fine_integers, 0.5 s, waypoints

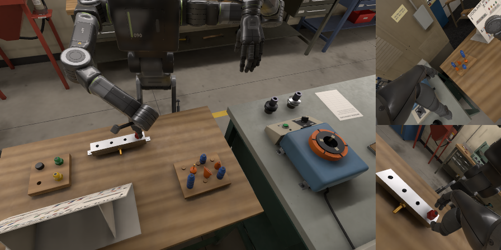R 428 -42 920, 0 1 -100, -90 -43 0, 38, tips 15 21 124, 24 73 126, 7 74 126, -10 40 66, -22 39 60. L 336 353 1223, 0 0 -100, -100 0 0, 96, tips 15 12 123, 21 -106 124, 4 -106 125, -13 -107 122, -28 -104 102. Base. Camera 967 97 1640, -62 9 -78, 7 100 6
42831,-4172,92035,-26562,16676,109,3781,1472,2065,12435,2372,7336,12566,687,7356,12575,-976,4041,6571,-2153,3920,5974,33594,35257,122255,22186,-22190,-26,9600,1505,1200,12308,2108,-10564,12424,399,-10619,12530,-1253,-10690,12154,-2813,-10437,10222,0,0,0

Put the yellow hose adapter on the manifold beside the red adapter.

43348,-5341,93622,-30935,5602,14,3818,1490,2059,12432,2359,7368,12569,685,7363,12572,-983,4034,6498,-2135,3922,5993,33514,35135,122283,22190,-22204,-24,9600,1505,1200,12308,2108,-10564,12424,399,-10619,12530,-1253,-10690,12154,-2813,-10437,10222,0,0,0
